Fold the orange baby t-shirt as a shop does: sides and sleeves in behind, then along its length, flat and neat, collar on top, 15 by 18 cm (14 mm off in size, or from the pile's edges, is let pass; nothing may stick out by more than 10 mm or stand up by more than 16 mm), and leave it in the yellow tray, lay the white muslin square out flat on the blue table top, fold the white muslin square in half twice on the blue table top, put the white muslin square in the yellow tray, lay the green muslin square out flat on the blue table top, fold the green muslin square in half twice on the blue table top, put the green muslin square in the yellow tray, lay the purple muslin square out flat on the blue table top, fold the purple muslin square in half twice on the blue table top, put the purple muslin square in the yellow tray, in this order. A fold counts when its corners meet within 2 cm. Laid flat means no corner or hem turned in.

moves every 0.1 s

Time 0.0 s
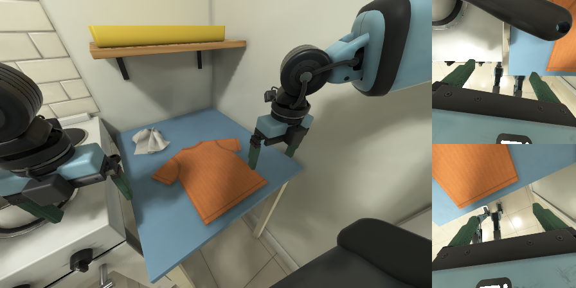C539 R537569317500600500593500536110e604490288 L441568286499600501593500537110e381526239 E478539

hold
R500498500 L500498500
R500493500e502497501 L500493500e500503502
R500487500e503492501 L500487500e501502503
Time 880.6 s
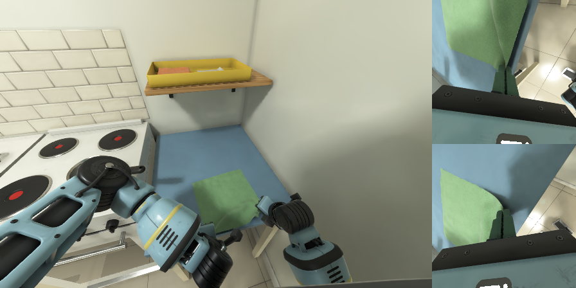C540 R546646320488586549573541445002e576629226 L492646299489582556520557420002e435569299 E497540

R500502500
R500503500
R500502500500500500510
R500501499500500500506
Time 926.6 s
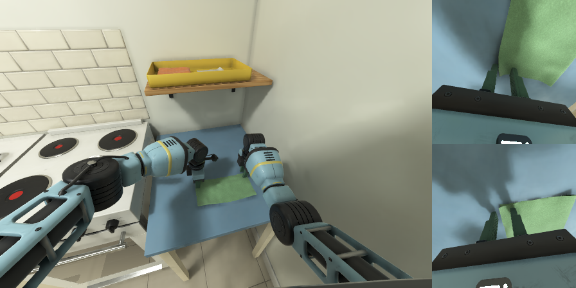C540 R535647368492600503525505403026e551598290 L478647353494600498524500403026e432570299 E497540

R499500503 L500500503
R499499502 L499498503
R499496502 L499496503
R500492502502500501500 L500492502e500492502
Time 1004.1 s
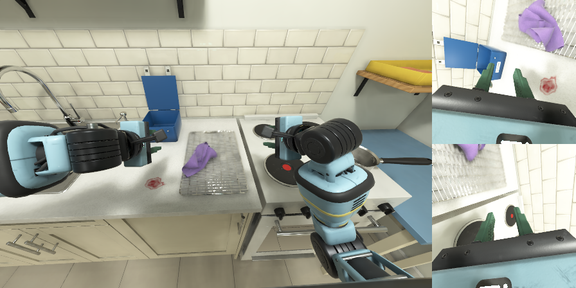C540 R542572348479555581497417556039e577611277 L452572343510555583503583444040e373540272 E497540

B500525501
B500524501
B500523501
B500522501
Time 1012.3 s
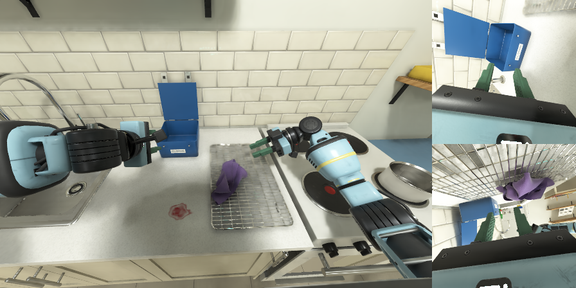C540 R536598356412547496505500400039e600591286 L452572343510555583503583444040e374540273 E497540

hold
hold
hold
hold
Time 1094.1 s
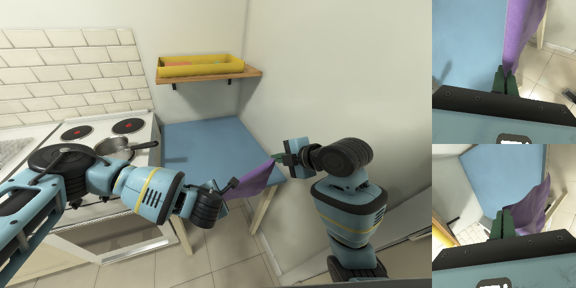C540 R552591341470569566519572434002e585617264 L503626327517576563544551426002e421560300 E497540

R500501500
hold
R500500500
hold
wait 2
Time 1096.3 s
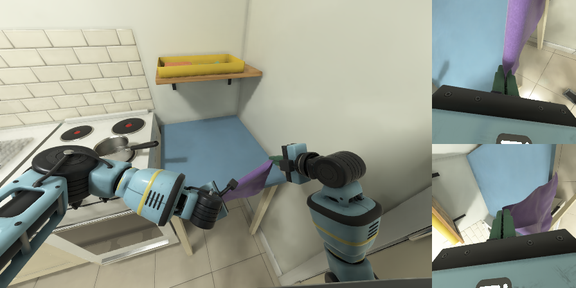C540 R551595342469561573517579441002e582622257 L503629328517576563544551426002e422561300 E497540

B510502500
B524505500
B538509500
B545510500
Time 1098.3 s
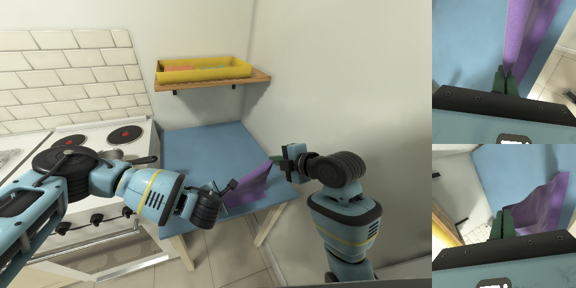C540 R551595342469561573517579441002e582622257 L503629328517576563544551426002e422561300 E497540

hold
hold
hold
hold
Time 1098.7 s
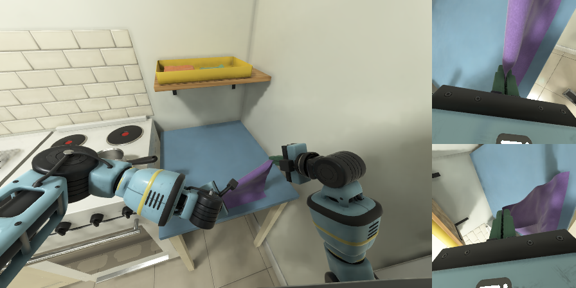C540 R551595342469561573517579441002e582622257 L503629328517576563544551426002e422561300 E497540

hold
hold
hold
hold
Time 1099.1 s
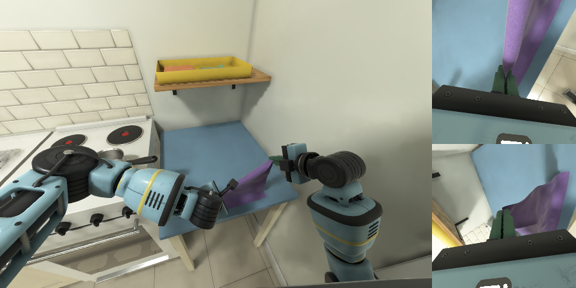C540 R551595342469561573517579441002e582622257 L503629328517576563544551426002e422561300 E497540

hold
hold
R499502503499500500500 L500501501499499500500
R498504506 L499502502498497500500
R498506508498500499500 L499502503497496500500
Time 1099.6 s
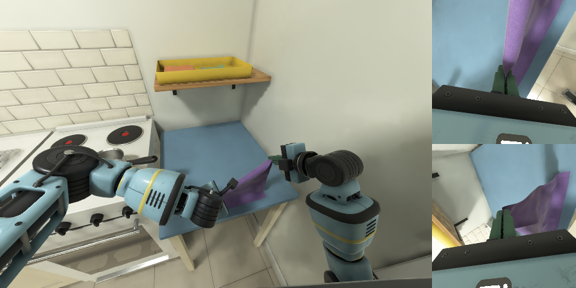C540 R551596344469562572517578440002e582622257 L503630329516577562546550427002e422562300 E497540

R497508509497500499500 L499502504497496500500
R497509510497500499500 L499503504497495500500
R496510512497500499500 L499504504496495500500
R496511513496500499500 L498504504496495500500
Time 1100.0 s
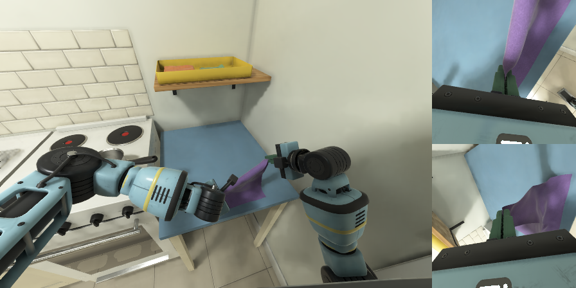C540 R549599348470565569518575437002e580621260 L502631330512580559551546427002e423562300 E497540

R496512515495500499500 L498504505495495500500
R495513516495500499500 L498504505494495500500
R495515517495500498500 L499504505494495500500
R495516518494500498500 L499505505494496500500
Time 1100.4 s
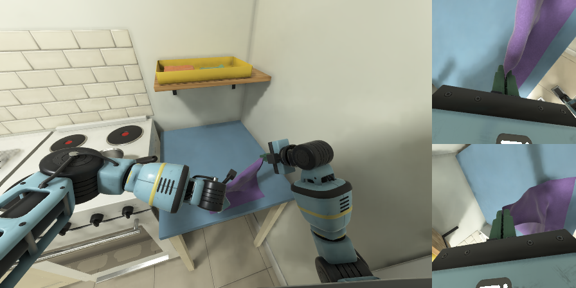C540 R547605355471571564520570431002e578619265 L502632333508584554556541428002e425563300 E497540

R494518519493500498500 L499505505493497500500
R494519520492500498500 L498505505493497500500
R494520522491500497500 L498505505492497500500
R493521522491500497500 L499505505492497501500
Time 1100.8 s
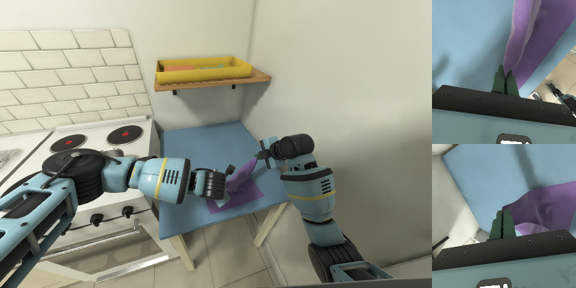C540 R545612363473578557521562425002e575614273 L501635334505589546559534427002e425564300 E497540

R493521521491500497500 L499505505492497501500
R494521520491500498500 L499505504492498501500e506498501
R495520519491500498500 L498505504493498501500
R495520518492500497500 L498504504493498501500
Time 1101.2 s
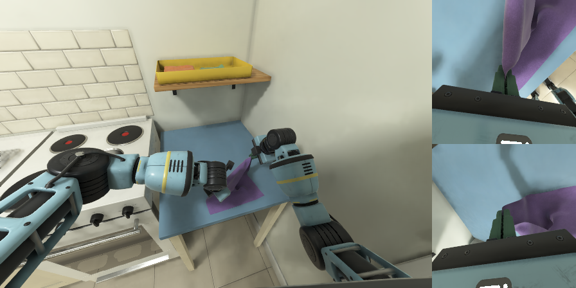C540 R542622373476587544524549416002e571608281 L501637337502594534562526426002e428564300 E497540

R495520517492500497500 L499505504493498501500
R495519515492500498500 L499504504494498501500
R496518514493500498500 L499505503495499501500
R497517512493500498500 L500505502495499501500
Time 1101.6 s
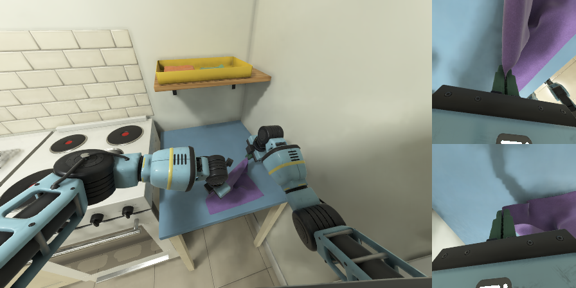C540 R540631380479592533525538411002e567601289 L500639338500597525563520425002e430565300 E497540

R496516510493500498500 L500505502494499501500
R497514509494500498500 L499504502494499502500
R498513508494500498500 L499505502495499501500
R498511506495500498500 L500505502496500501500
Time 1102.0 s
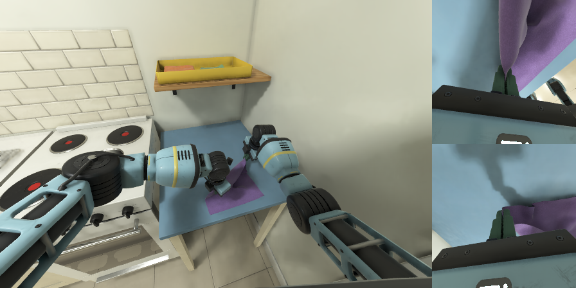C540 R539637384482595525526529408002e562591296 L500641339498598518564515425002e433566300 E497540

R499509505495500498500 L499505502496500501500
R499508504496500499500 L499504501497500501500
R499506503497500499500 L500503501497500501500
R500504501 L500502500498500500500
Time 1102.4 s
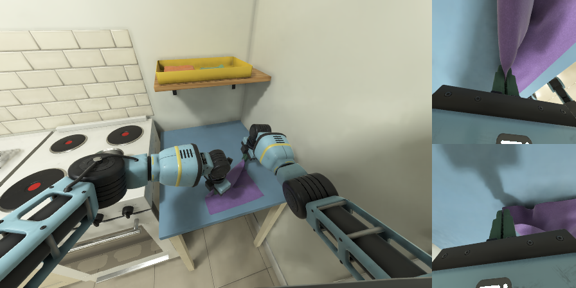C540 R538641386484597518527522406002e559583300 L500643340496599512564512424002e436568300 E497540

hold
L500500500
R500500500
hold
R500501500 L499501501
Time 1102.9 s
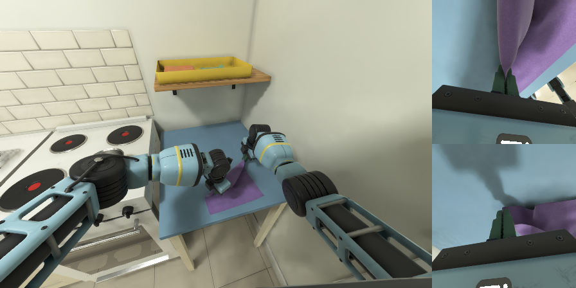C540 R539641386484597518527521406002e559582300 L500643340496599511564511424002e436568300 E497540

R499502501 L499503501
R499504501501500500500 L498504502
R499503501502500501510 L497503503500500500510
R500503501503500501505 L495502505500500500505
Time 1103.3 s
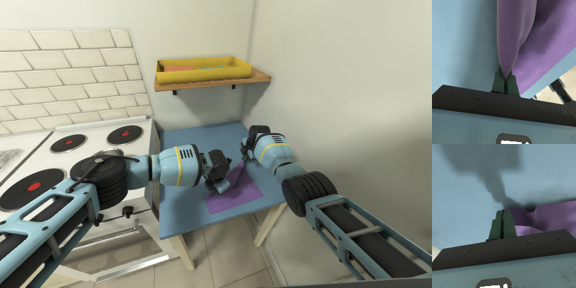C540 R538643387484597519527523406010e559583300 L499644341496599511564511424009e436568300 E497540

R500500502503500501510 L494501507500500500515
R500501502502500500500 L493500509
R499499503502500500524 L492499510500500500520
R499497503502500501500 L491497511
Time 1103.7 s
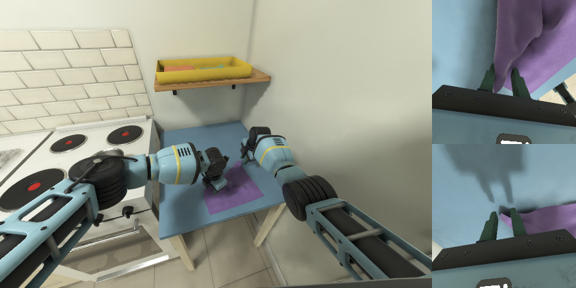C540 R538643387483596522527526407026e559585299 L496644344496599511564511424030e435569300 E497540

R500495501502500501503 L490494512
R501489499 L490488511
R501484498501500500503 L492482510500500500505e495487503
R501481496 L496480506500501500500
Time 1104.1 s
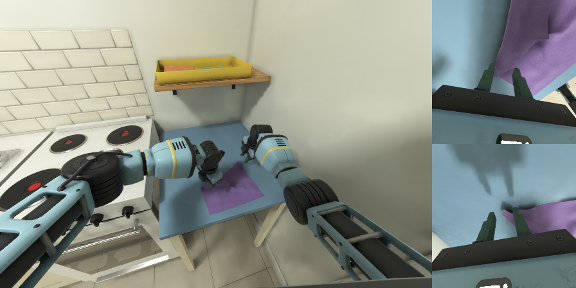C540 R538638388482595525527529408034e561588298 L492639349497599511564511424036e433565300 E497540

R502482493502500501504 L498480502501503501500
R503482490503500501500 L500481500501507501500
R504483488503500501500 L501481500502509501504
R504484488502500501500 L502484499502509501500
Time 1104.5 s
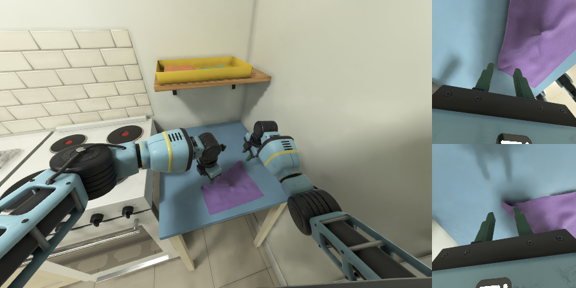C540 R539630383481594528526533409038e564595294 L492631349496599513557513419040e431561301 E497540

R503488489501500501500 L502487499502508501500
R502493493 L501492499501505501500
R501498497500500500503
R500500500
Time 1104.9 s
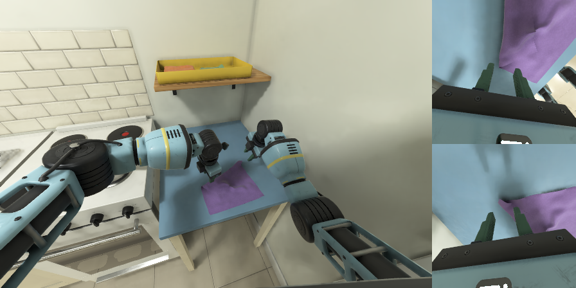C540 R540627380480594530526534410041e566598291 L492627349496599516550515415040e430558301 E497540

hold
hold
hold
B496499500
B484496500
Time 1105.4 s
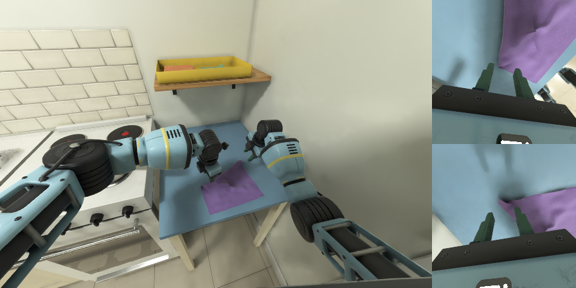C540 R540627380481594529526534409041e566597291 L492628349496599515550515415040e430558301 E497540

B468493500
B455490500
B449488500
B451489500
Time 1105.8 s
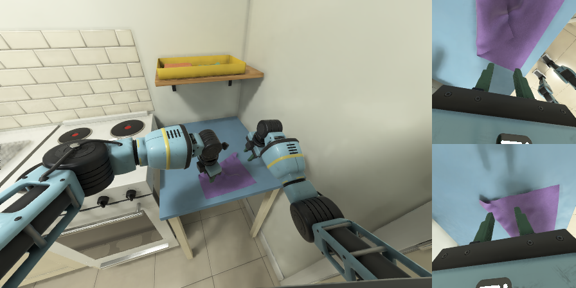C540 R540626381480593530526534410041e565598295 L492627349496599516550515415040e429559305 E497540

B460491500
R499502503 B475494500
hold
hold
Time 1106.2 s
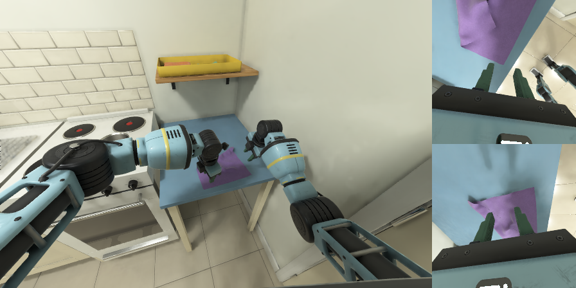C540 R540626381480593530526534410041e565598292 L492627349496599516550516415040e430558302 E497540

hold
hold
hold
hold
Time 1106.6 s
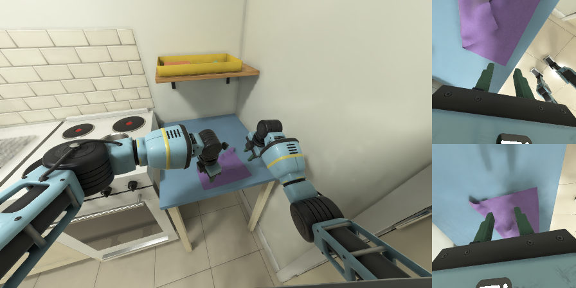C540 R540627380481593530526534410041e565597292 L492627349496599516550515415040e430558302 E497540

hold
hold
hold
hold
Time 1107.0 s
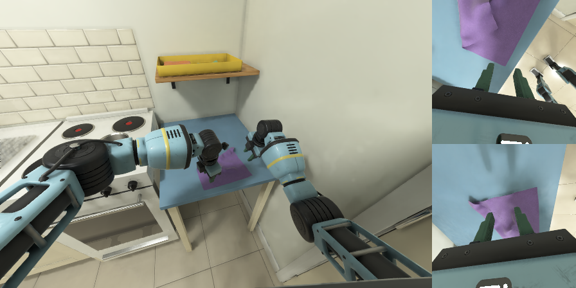C540 R540627380481594530526534410041e565597291 L492627349496599515550515415040e430558301 E497540

R501504496502500501505 L499504499503501501505
R502509493504500501515 L499508498506502503512
R503513489506500502500 L499511496508504504500
R504514487508500502512 L499512496510505504510
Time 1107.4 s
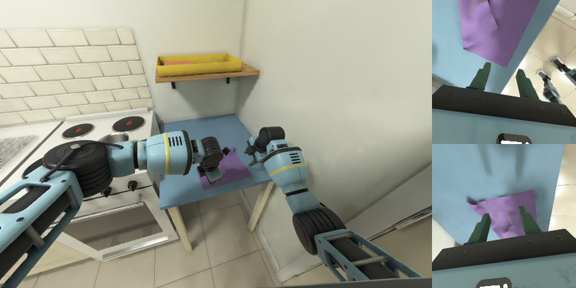C540 R541631377478591536525541412063e567603286 L492631348493597525546525415059e429559301 E497540

R505517485509500502500 L497516495512505505500
R505519484510500503513 L497517495513505506510
R505520482510500503500 L498518495514506506500
R505521481510500503513 L498518494515506507509
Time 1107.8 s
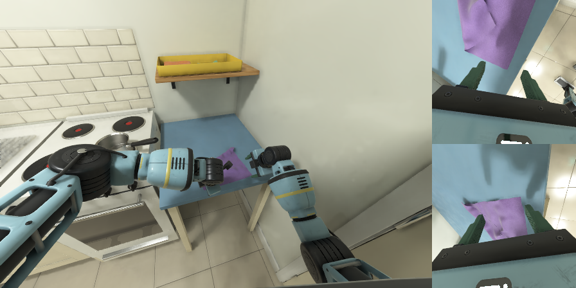C540 R543638370476585547524552418081e571615272 L491637346488590542537543418072e429561301 E497540

R505520482510500503500 L498517494515506507500
R505519483510500503510 L499516494514506506508e508507499
R505522483509500502500 L499515494512506505500
R506533477504501502511 L499514495511505505504
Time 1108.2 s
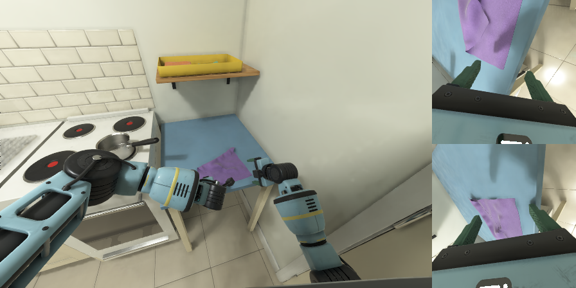C540 R544640367472572563521569431096e575623259 L490645344485578560526562426089e432565301 E497540

R507539476500501501500 L500511497509503504500
R501501501499500500500 L501499502498499500500
R501499505496500500509 L501493504495498498500
R502502502
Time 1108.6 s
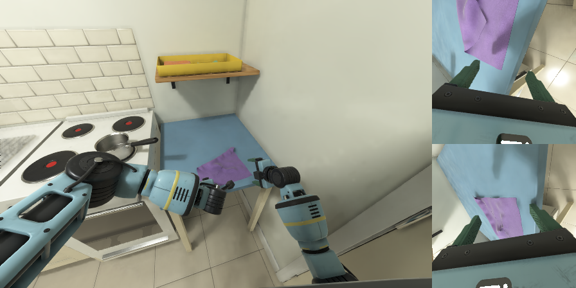C540 R544638365470567568519574436095e574624255 L490646343485577562524564427093e432566300 E497540

hold
R502502500499500499500
hold
R502501498 L500501501
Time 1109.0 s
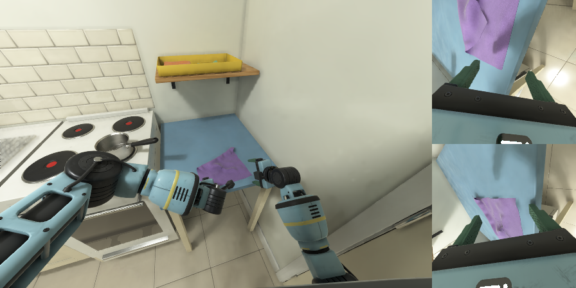C540 R544639365470567568519574435096e574624255 L490646343485576563524564427093e432566300 E497540

R502499496 L501503500500501501500
R502498494 L501504500
R502498493499500500504 L501505500500501501500
R502502492498500499500 L500506500500502500500
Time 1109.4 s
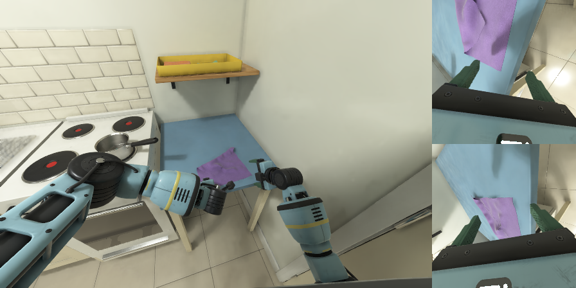C540 R545638362471568567520573434101e575625254 L490647344485576563522565427093e433567300 E497540

R502506491496500499504 L500507500500502500500
R503512490494500499500 L500507501501501501500
R503516490493500499500 L501507501
R502518492494500498500 L500507501
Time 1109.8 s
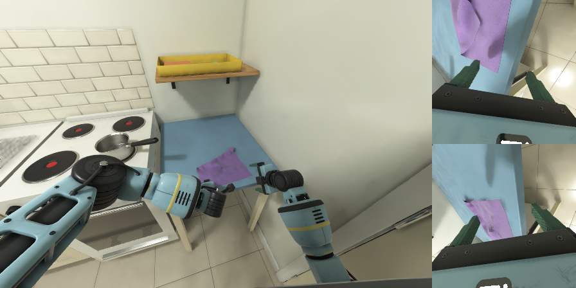C540 R547643358472574561521567429105e576625252 L490650344485575564521566427093e433569300 E497540

R501518495496500499500 L500507501501500500500
R500517499 L500508500
R499516503 L500508501501501501500
R498515505 L499507502e505502498
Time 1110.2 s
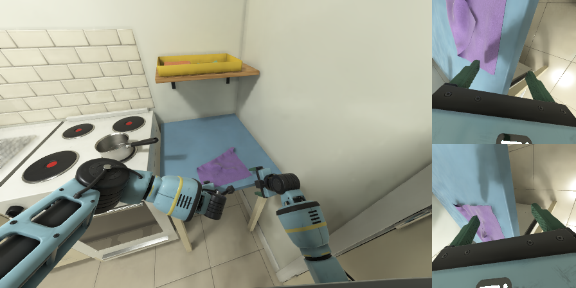C540 R547649358472576559521565427105e575625252 L490653345485575565520567428093e434571299 E497540

R498515505 L499507501501500500500e505502498
R499514504501500500500 L500506501502500500500
R499515503501500500500 L500508500
R499511503502500500500 L500505502502500501500
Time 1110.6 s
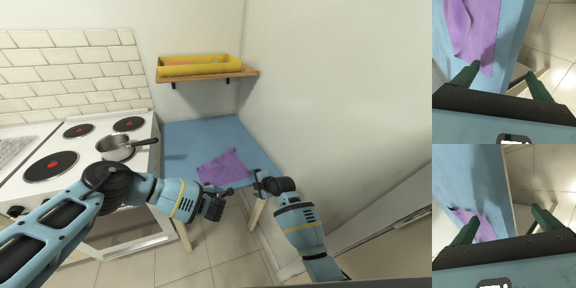C540 R546656361472575560521566428105e574625252 L490656345485573566520568429093e436573299 E497540

R499509503503500501500 L499504502
R499509502 L499504501501500500500
R500507502502500500500 L499503500
R500505500501500500500 L500503500
